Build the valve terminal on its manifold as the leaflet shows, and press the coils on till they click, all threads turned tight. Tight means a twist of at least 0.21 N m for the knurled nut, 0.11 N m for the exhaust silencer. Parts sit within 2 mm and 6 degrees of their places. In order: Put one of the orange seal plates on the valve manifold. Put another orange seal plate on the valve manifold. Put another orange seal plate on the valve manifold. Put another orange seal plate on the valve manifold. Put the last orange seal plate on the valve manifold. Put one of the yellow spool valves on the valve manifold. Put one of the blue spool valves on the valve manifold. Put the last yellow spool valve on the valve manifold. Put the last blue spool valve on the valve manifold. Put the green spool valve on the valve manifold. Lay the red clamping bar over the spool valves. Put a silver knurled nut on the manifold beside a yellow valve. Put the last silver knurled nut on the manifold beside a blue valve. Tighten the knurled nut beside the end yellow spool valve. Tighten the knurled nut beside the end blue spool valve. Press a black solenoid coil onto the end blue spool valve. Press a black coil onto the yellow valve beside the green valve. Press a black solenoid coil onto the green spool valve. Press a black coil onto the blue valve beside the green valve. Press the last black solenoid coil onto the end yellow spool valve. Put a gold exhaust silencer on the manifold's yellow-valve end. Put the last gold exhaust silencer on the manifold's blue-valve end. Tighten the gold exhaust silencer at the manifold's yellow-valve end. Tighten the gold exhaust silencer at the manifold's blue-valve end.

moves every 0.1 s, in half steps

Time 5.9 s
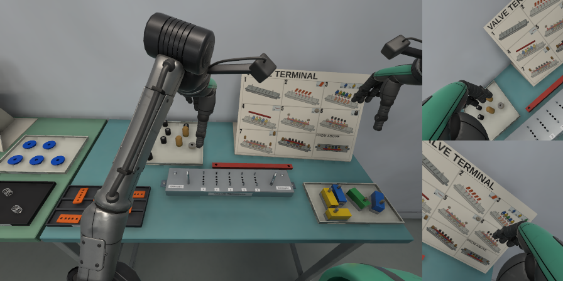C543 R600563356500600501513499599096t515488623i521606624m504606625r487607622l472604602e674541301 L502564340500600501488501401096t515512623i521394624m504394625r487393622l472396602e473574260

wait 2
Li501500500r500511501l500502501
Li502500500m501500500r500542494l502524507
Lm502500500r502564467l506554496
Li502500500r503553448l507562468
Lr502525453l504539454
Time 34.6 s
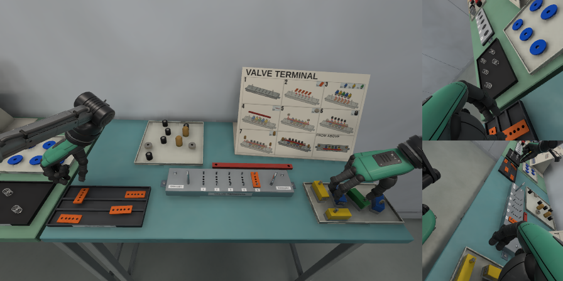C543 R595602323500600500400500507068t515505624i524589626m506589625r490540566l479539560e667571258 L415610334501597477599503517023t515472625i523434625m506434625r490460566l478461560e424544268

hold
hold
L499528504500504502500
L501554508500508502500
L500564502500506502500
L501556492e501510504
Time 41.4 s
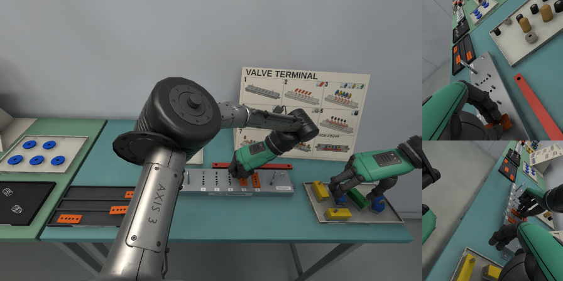C543 R595602323500600500400500507068t515505624i524589626m506589625r490540566l479539560e667571258 L532617349500600500600500507007t516461623i523442624m506438625r490457556l478458551e493539306

L498512498
L498514498
L500512500
L500510500
hold
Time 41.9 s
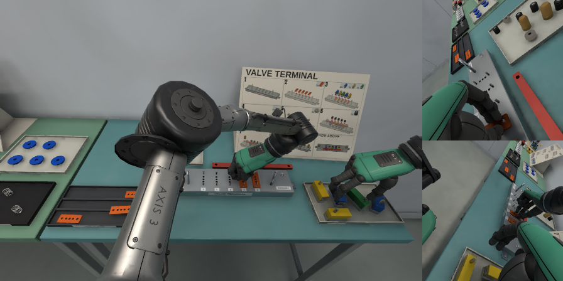C543 R595602322500600500400500507068t515505624i524589626m506589625r490540566l479539560e667571258 L532619349500600501600500507006t516462623i523442623m506438624r490457556l478458551e494540306

hold
L500506500
Lt500498499i500498502m500501500r500501502l500501501
L500504500t500505500i500495502m500499500r500502507l500501502
L500498500t499508501i501494502m500498501r500502506l501502507
L498482500498508500500t499511501i501490502m500495501l501501505
L490458496500518500500i501490502r500500502
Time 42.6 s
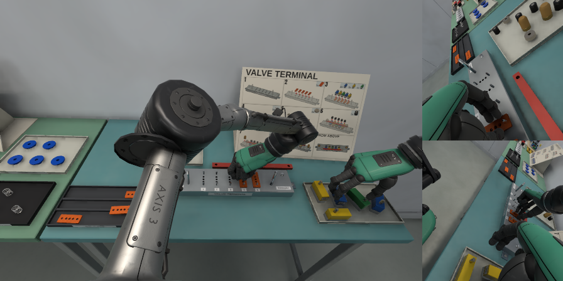C543 R595602323500600500400500507068t515505624i524589626m506589625r490540566l479539560e667571258 L532618349500600500600500506014t515467624i523439625m506437625r490459562l478460555e493540306

L462438487500544500500i500496500r500500502l500500502
L429430478500568500500r500500502
L400442469498582500500i500501500r500500502
L387458463498586500500r500500502l500500501e345438431
L379476459498586502500
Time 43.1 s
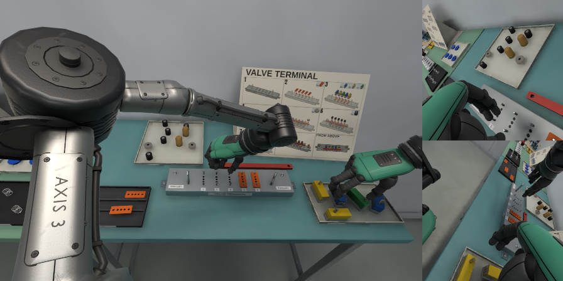C543 R595602323500600500400500507068t515505624i524589626m506589625r490540566l479539560e667571258 L513603343500600500586500449025t515473624i524433626m506433626r490459565l478460558e464523297

L381482458498586502500
L387490459498582500500r500500501
L391494461498578500500l501501501e352550347
L399500465500568500500e379574341
L410500467500556500500e404608346
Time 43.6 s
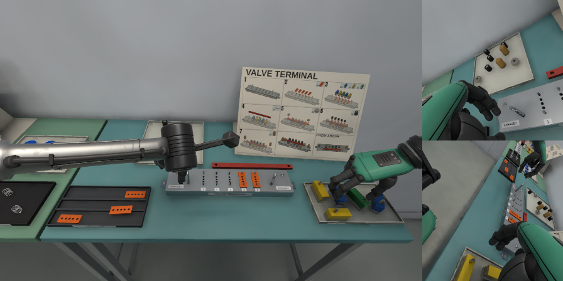C543 R595602323500600500400500507068t515505624i524589626m506589625r490540566l479539560e667571258 L484600333499600501531501405025t515473624i524433626m506433626r490460566l479461560e424531262

L416502469500548500500e433640355
L404508467500530500500e465654360
L386514464500512500500e494628367
L381520462e511582378
L389522463e519548400
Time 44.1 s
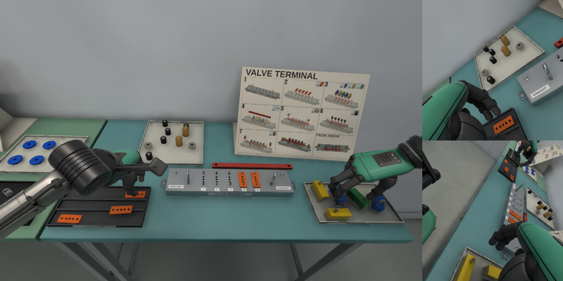C543 R595602323500600500400500507068t515505624i524589626m506589625r490540566l479539560e667571258 L460602326500600501509501400025t515473624i524433626m506433626r490460566l479461560e416563226

L416526471e520534430
L442528482
L471520491
L490508496
hold
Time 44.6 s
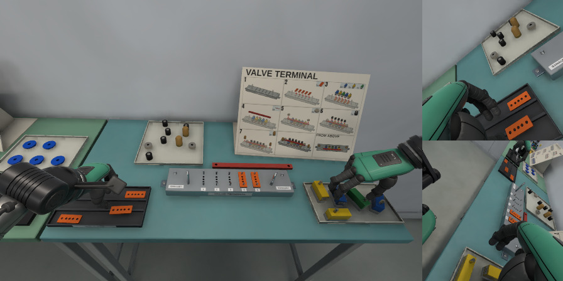C543 R595602323500600500400500507068t515505624i524589626m506589625r490540566l479539560e667571258 L444608320499600501509501400025t515473624i524433626m506433626r490460566l479461560e420568215

hold
L500500500
hold
L506512503
L515534509
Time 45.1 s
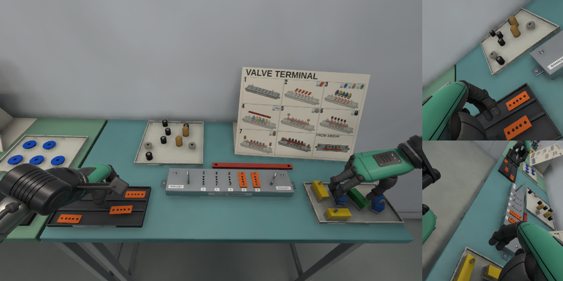C543 R595602323500600500400500507068t515505624i524589626m506589625r490540566l479539560e667571258 L445610320499600501509501400025t515473624i524433626m506433626r490460566l479461560e419568215

L519554509e491474519
L511562506e491468517
L504554501e494472513
L500538500
L500524498
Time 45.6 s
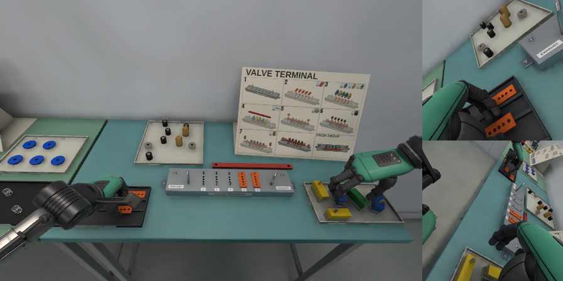C543 R595602323500600500400500507068t515505624i524589626m506589625r490540566l479539560e667571258 L447623321499600501509501400025t515473624i524433626m506433626r490460566l479461560e417562219

L500508500
hold
hold
Lt500498500i500503500m500503500
Lt500495500i500506500m500506500
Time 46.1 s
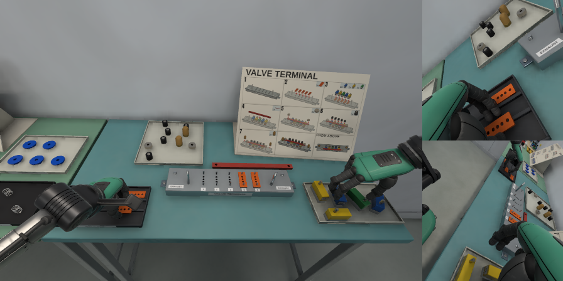C543 R595602323500600500400500507068t515505624i524589626m506589625r490540566l479539560e667571258 L447624321499600501509501400023t515472624i524435626m506434626r490460566l479461560e417562219

Li500506500
Lt500496500i500506500m500506500
Lt501498499i500502499m500502499
Lt501493498i499503498m500503498r500500498l500499498
Lt501492498r500500497l500500497
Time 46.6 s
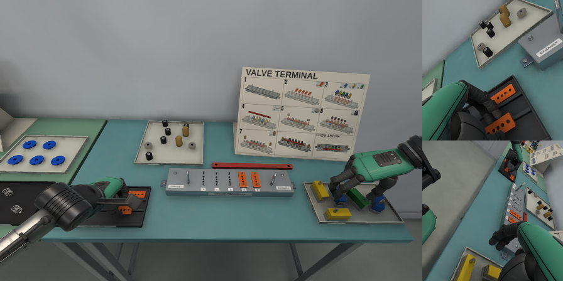C543 R595602323500600500400500507068t515505624i524589626m506589625r490540566l479539560e667571258 L447624321499600501509501400012t515468624i523440625m506440625r490460565l479461559e417562219

Lt501493498i499504499m500503499
Lt500495499m500503499r500500497l501500497
L500500500t499504501i501498501m500500501r500500502l500500502
Lt499501502i501501501m500502501
hold
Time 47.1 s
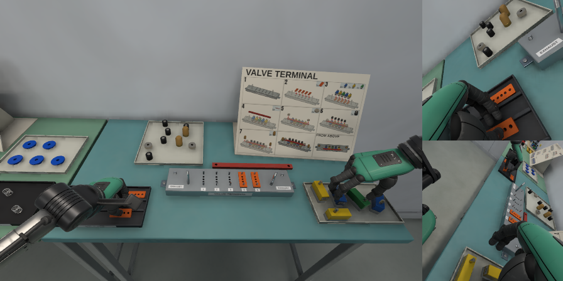C543 R595602323500600500400500507068t515505624i524589626m506589625r490540566l479539560e667571258 L447624321499600501509501400008t515466624i524442625m506442625r490460565l479461559e417562219

Lt500497501
Lt500498499
Lt501494498i499502499m500502499r500500498l500500498
Lt500498500i500501500m500500501r500500501l501500500
L500500500500502500500t500502500i500497500m500497500r500500501l500500501
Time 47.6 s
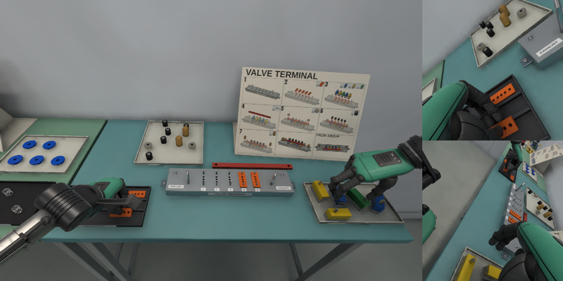C543 R595602323500600500400500507068t515505624i524589626m506589625r490540566l479539560e667571258 L447624321499600501509501400003t515463624i524444625m506444625r490460565l479461559e417562219

L501494496499518504500t500510501i500491501m500490501
L501488492500540510500t500517500i500486500m500485500
L504482490501558516500t500519500i500483500m500483500
L504478489505570519500t500516500i500483500m500484500e505502481
L502476488507576519500
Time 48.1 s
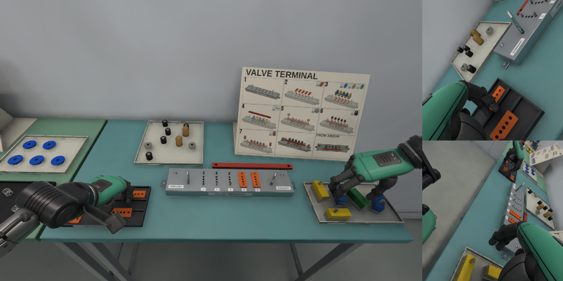C543 R595602323500600500400500507068t515505624i524589626m506589625r490540566l479539560e667571258 L447620319487599506465501406046t515484624i524423626m506423626r490460566l478461560e418561216

L500476488509578518500
L500476486511578516500
L500476486514576515500e506512489
L498476486516576513500
L498476486516578511500
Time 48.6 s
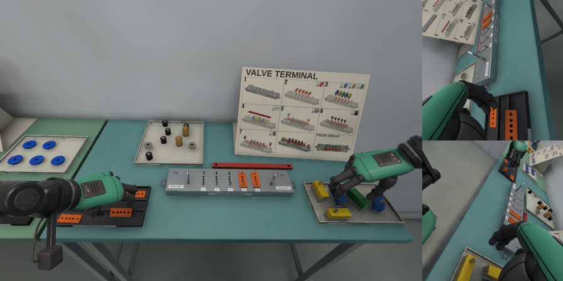C543 R595602323500600500400500507068t515505624i524589626m506589625r490540566l479539560e667571258 L447614317484595528414500450052t515487624i524420626m506420626r490460566l478461560e419563212

L496478487517572507500
L496482487517566505500
L498488489514554502500e499510508
L497496491510540502500e498508510
L499500496506524501500e498504510
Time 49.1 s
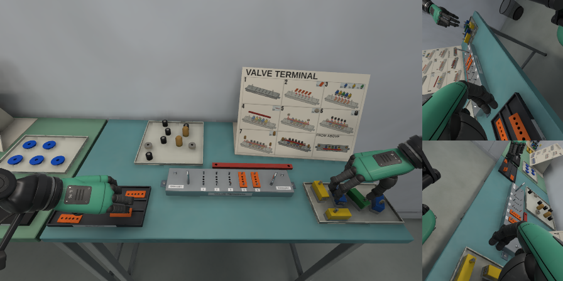C543 R595602323500600500400500507068t515505624i524589626m506589625r490540566l479539560e667571258 L447610314498590545400500496052t515487624i524420626m506420626r490460566l478461560e419565213

hold
hold
hold
L500530500
L502556502498498498500
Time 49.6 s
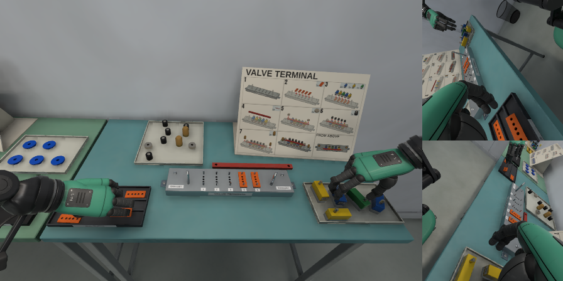C543 R595602323500600500400500507068t515505624i524589626m506589625r490540566l479539560e667571258 L447614314499590544400500498052t515487625i524420626m506420626r490460566l478461560e419565214

L500564512
L501554520
L501542518
L500528512
L499512506
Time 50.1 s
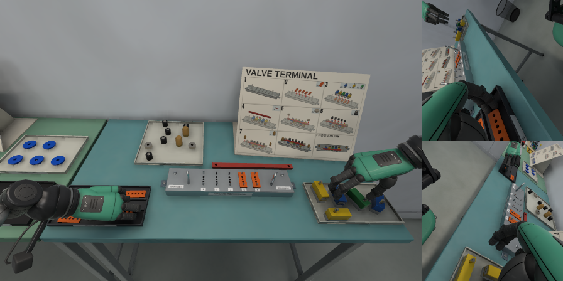C543 R595602323500600500400500507068t515505624i524589626m506589625r490540566l479539560e667571258 L447625318500590544400501497052t515487625i523420625m506420625r490460566l478461560e417562219

hold
hold
Lt500499500
Lt500498500i501503500m500503500
Li500505500m500505500
L500504502t500499500
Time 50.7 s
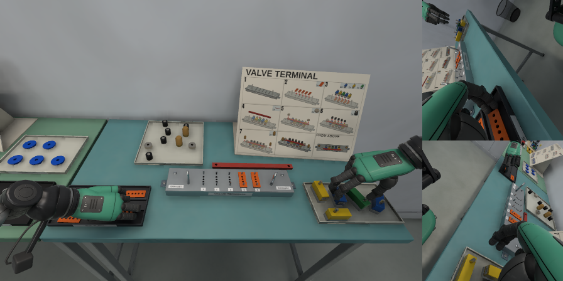C543 R595602323500600500400500507068t515505624i524589626m506589625r490540566l479539560e667571258 L447625318500590544400502497052t515487624i523420625m506420625r490460566l478461560e417562220

Li500505500m500500499
Lt500499500i500505500m500499500
Lt500499500i501500500m500501500
Lt500495500i500503500m500503500r500500499l501500499
Lt500492499i500504499m500505499r500500497l501500497
hold
Lt500492499i500505499r500500497
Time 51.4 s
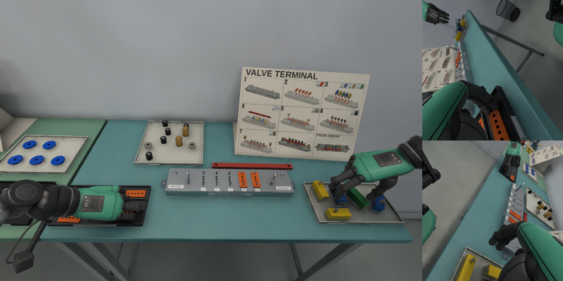C543 R595602323500600500400500507068t515505624i524589626m506589625r490540566l479539560e667571258 L447625319500590544400501497048t515486624i523424625m506422625r490460564l479461558e417562220

Lr500500497l500500497
Li500503500
Lr500500497l500499498
hold
L498502502
L498498502r499499499l500499499
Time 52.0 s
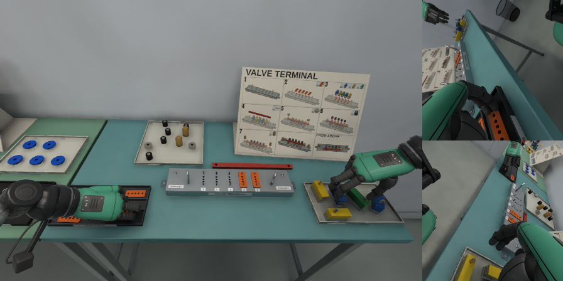C543 R595602323500600500400500507068t515505624i524589626m506589625r490540566l479539560e667571258 L447625318500590544400501497046t515485624i523425625m506423625r490460560l479460554e417562220

L498494500t500493500i500503500m500505500
L500486500t500493500i500503500m500505500
L500478500t500493500i500504500m500506500r500499499
L500482500t500492499i500504500m500506499r500499498l500500499
Ll500499498
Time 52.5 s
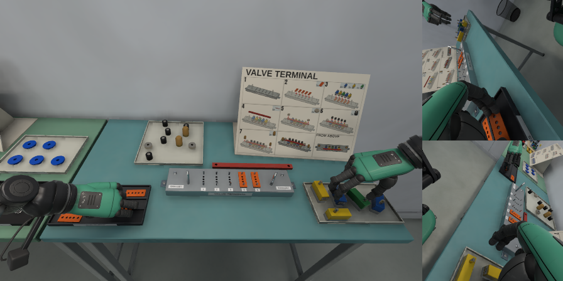C543 R595602323500600500400500507068t515505624i524589626m506589625r490540566l479539560e667571258 L447621319500590544400501497038t515480624i523431625m507425626r490458558l478459553e417562219

Lt500496499i500500499m500505499r500499498
Lt500499500i500498500m500503499r500499500l501500500
L505498497500504500500r500500501l501501501
L525488484494520499500r500501502l501501502
L553476473490538500500r500501502
L586474486485552504500m500503499
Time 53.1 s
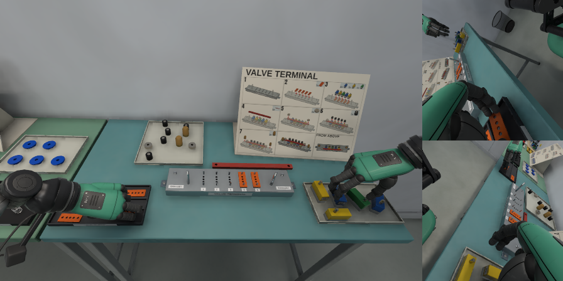C543 R595602323500600500400500507068t515505624i524589626m506589625r490540566l479539560e667571258 L451620316504591542400501506039t515481624i523429625m507425625r490458559l479459553e417561221

L610478507481562505500t500496499
L621480527481566507500t500497499
L619482538480566509500t500498499
L618484544482566509500t500497499
L620488549486566512500t500496500i500501500r500500499
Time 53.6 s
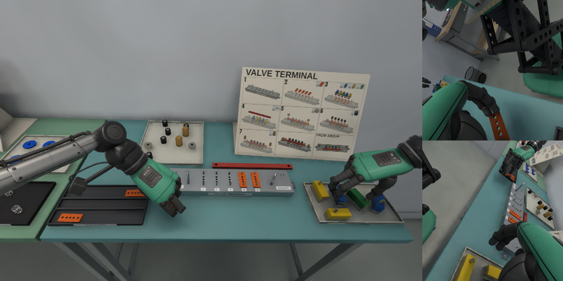C543 R595602323501600500400501507068t515505624i524589626m506589625r490540566l479539560e667571258 L482614321516597518422501563039t515482624i523429625m507426625r490459560l479459554e420547261

L621490553487566514500t501494500m499504499r500499499l500500499
L618490559489566514500t501493499i500502500r500499498l500499498e633480659
L615492564491566515500t501492499m500505499r500499498e655488638
L610496567495566517500r500499498l500499498e671502614
L592502568497558516500e668512583
